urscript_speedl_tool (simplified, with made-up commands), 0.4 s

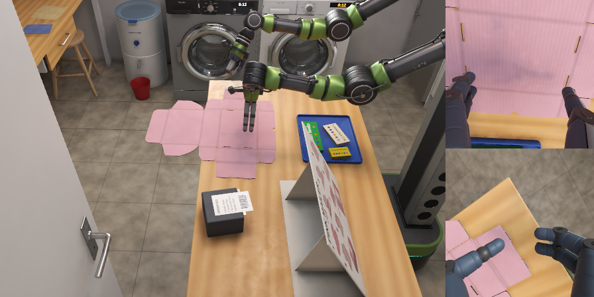R 40 967 1476, -20 98 6, 49 5 87, 40, tips 0 -29 129, 12 28 130, -12 28 130. L 94 959 1183, -5 100 0, 6 0 100, 126, tips 0 75 145, 12 -74 147, -12 -74 147. Base. Camera 1025, 0 69 72, 100 0 0

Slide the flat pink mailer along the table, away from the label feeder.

right: speedl(in_tool([0.000, 0.000, 0.000, 0.00, 0.00, 0.00]), a=5)
right: rq_move(175)
right: set_thumb([0.000, 0.000, 0.000])
right: set_index([0.000, 0.000, 0.000])
right: set_middle([0.000, 0.000, 0.000])
left: speedl(in_tool([0.007, -0.010, 0.100, 0.00, 0.00, 0.00]), a=5)
left: rq_move(0)
left: set_thumb([0.000, 0.000, 0.000])
left: set_index([0.000, 0.000, 0.000])
left: set_middle([0.000, 0.000, 0.000])
set_base([0.000, 0.000, 0.000])
